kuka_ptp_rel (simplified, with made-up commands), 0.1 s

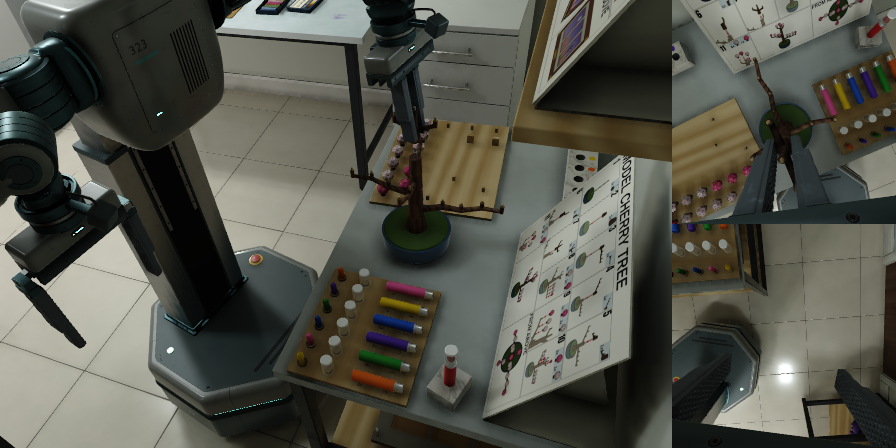R joints 98 80 -78 135 105 -103 57, 382 -400 288, 0 0 -100, 0 -100 0, 128. L joints 115 32 -106 114 99 -77 77, 570 119 291, 18 -1 -98, -4 -100 0, 18. Torso joints 687. Camera 950 -576 868, -46 54 -71, 82 55 -11

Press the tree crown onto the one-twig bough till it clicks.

L: PTP_REL {A1 -0.40, A2 -0.08, A3 -0.25, A4 0.19, A5 -0.66, A6 0.22, A7 0.34}
L: GRIP(0.4)
